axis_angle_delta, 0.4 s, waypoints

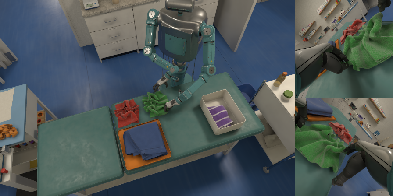R 461 24 773, 9 -7 -99, 76 -64 12, 96, tips 12 -11 122, 23 105 124, 4 106 126. L 611 167 738, 18 -16 -97, -73 64 -24, 1, tips 16 -42 122, 23 -59 125, 5 -58 124. Base. Camera 1388 526 2253, -44 -32 -84, -49 87 -7

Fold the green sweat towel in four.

right position: 0.1 -0.1 -0.3; gripper: 7.0; thumb: 0.3 1.8 0.2; index: -0.2 -1.6 0.2; middle: 0.0 -1.2 0.0
left gripper: 0.0; thumb: 0.3 -2.4 -1.2; index: -0.3 2.0 -0.9; middle: 0.0 0.8 -0.4
base: 0.0 0.0 0.0
